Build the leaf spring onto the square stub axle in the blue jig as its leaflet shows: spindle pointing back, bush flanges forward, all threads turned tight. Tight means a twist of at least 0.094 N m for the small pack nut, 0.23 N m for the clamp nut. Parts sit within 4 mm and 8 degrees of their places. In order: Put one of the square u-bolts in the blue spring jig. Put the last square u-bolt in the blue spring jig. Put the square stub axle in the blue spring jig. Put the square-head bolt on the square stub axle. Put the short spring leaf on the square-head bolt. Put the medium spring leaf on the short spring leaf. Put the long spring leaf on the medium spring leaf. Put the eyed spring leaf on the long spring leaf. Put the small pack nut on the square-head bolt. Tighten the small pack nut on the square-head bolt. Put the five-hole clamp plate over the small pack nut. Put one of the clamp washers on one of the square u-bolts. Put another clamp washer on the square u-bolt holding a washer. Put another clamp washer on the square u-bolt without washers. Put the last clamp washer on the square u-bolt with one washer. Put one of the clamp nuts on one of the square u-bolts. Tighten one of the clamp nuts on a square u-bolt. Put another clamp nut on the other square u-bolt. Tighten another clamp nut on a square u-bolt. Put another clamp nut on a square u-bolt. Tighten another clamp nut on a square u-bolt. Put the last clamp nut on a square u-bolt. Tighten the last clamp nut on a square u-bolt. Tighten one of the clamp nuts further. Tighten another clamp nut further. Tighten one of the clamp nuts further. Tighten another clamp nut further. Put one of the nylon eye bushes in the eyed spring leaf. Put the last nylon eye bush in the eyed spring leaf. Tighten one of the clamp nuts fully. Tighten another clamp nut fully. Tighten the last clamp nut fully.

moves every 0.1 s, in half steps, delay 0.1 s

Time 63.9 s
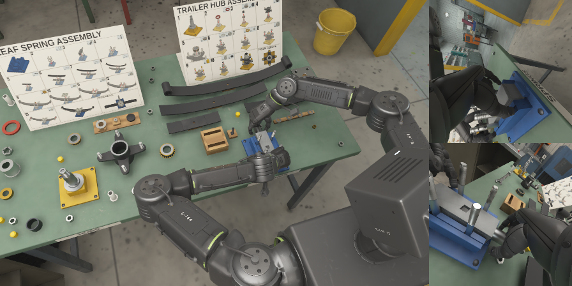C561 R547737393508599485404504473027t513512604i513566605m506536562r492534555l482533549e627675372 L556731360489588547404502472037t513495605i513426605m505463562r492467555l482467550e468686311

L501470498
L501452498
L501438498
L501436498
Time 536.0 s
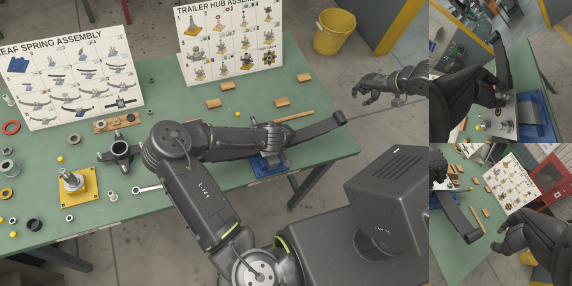C561 R619690395500600500433500574012t513522604i513557605m506537562r491534555l482533550e692655330 L561719369501600509427507432006t504476605i521451607m506463561r491465555l482467549e478647326

Lt509500500i493497499
Lt504494499i497503498
Lt501490499i500508498
Lt498490498i501509497
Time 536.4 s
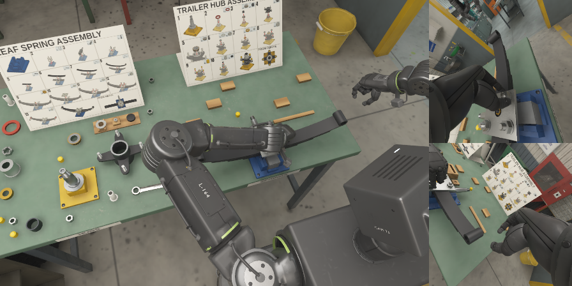C561 R619690395500600500433500574012t513522604i513557605m506537562r491534555l482533550e692655330 L561719369501600509427507432008t514477605i513449607m506463561r491465555l482467549e478647326

hold
Li502508498
Lt498491498
Lt497490498i504508497
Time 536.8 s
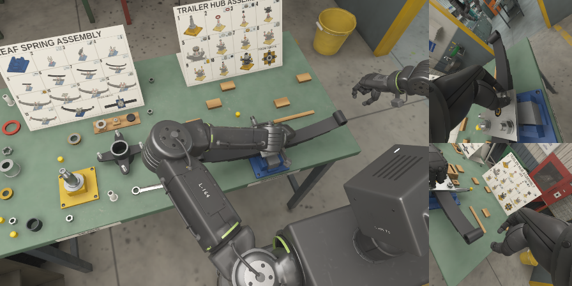C561 R619690395500600500433500574012t513522604i513557605m506537562r491534555l482533550e692655330 L561719369501600509427507432007t513476605i513450607m506463561r491465555l482467549e478647326

Lt497490498i504508497
Lt497489498i504509497
Lt498488498
Li501509498
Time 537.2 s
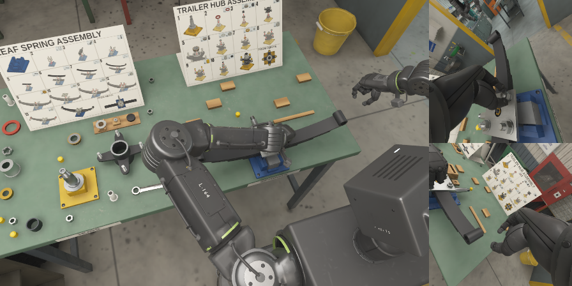C561 R619690395500600500433500574012t513522604i513557605m506537562r491534555l482533550e692655330 L561719369501600509427507432004t507474605i519452607m506463561r491465555l482467549e478647326

Lt497496500i503501500
Lt496498500i504499500
Lt495501500i504498500
Lt498502500i502497500
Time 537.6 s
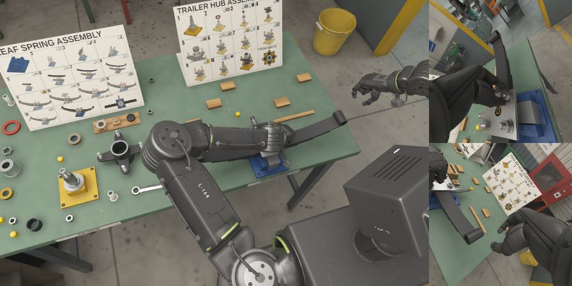C561 R619690395500600500433500574012t513522604i513557605m506537562r491534555l482533550e692655330 L561719369501600509427507432002t503472605i523453607m506463561r491465555l482467549e478647326

Lt503505500i497494500
Lt509506500i492492500
Lt512505500i489492500
Lt510502499i492495499
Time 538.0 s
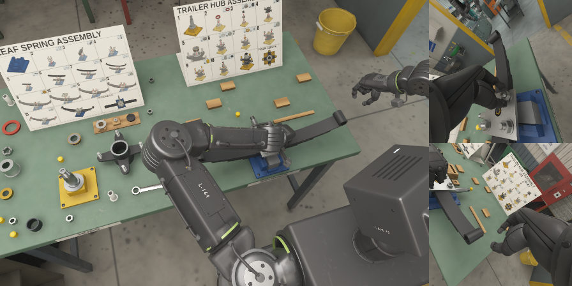C561 R619690395500600500433500574012t513522604i513557605m506537562r491534555l482533550e692655330 L561719369501600509427507432008t506477605i519450607m506463561r491465555l482467549e478647326

Lt506497499i496501499
Lt502492499i499506498
Lt501490499i501509498
Lt498491499
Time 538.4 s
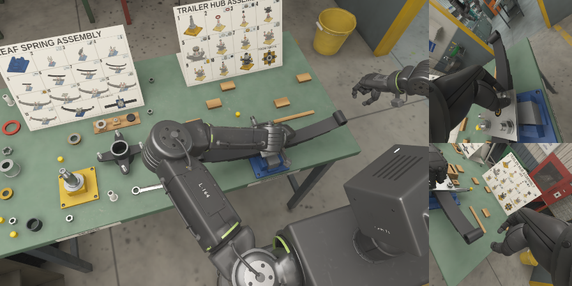C561 R619690395500600500433500574012t513522604i513557605m506537562r491534555l482533550e692655330 L561719369501600509427507433008t514477605i513449607m506463561r491465555l482467549e478647326

Lt498491498i502508498
Lt497491498
Lt497490498i503509497
Lt496490498i503509497
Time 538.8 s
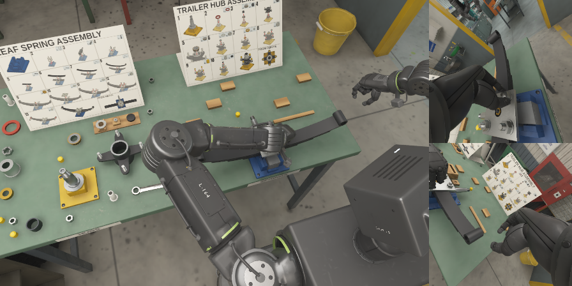C561 R619690395500600500433500574012t513522604i513557605m506537562r491534555l482533550e692655330 L561719369501600509427507432007t513476605i514449607m506463561r491465555l482467549e478647326

Lt496489498i504509497
Lt497488498i503509497
hold
Lt500489498i500509497
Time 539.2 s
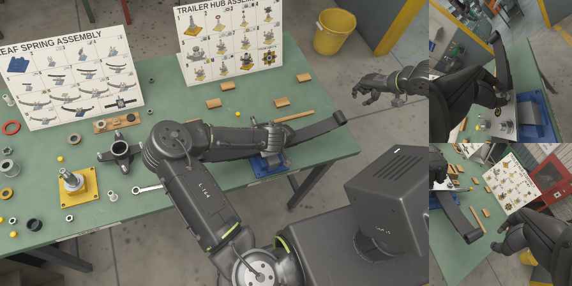C561 R619690395500600500433500574012t513522604i513557605m506537562r491534555l482533550e692655330 L561719369501600509427507432003t506474605i520453607m506463561r491465555l482467549e478647326

Lt498498500i503500500
Lt496500500i505497500
Lt497501500i504496500
Lt500503500i500494500
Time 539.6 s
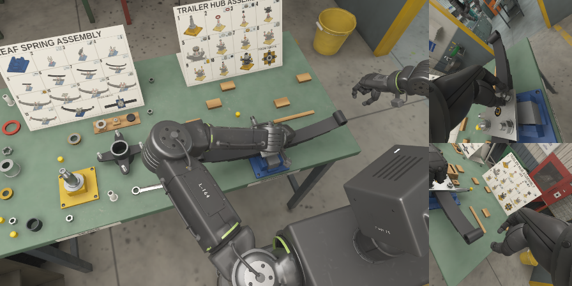C561 R619690395500600500433500574012t513522604i513557605m506537562r491534555l482533550e692655330 L561719369501600509427507432002t502473605i524454607m506463561r491465555l482467549e478647326

Lt507506500i494492500
Lt512506500i490492500
Lt512504500i490493500
Lt507499499i494498499
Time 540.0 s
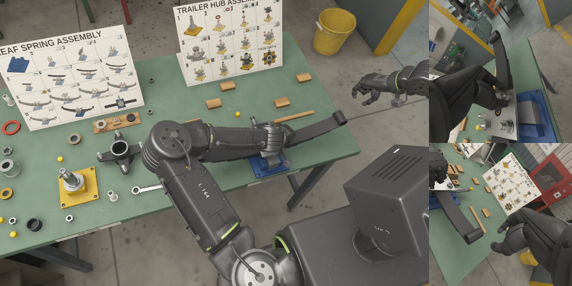C561 R619690395500600500433500574012t513522604i513557605m506537562r491534555l482533550e692655330 L561719369501600509427507432009t509478605i517449608m506463561r491465555l482467549e478647326

Lt503494499i498504498
Lt501490498i501508498
Lt498491499i501509498
Lt498491498
Li502508497
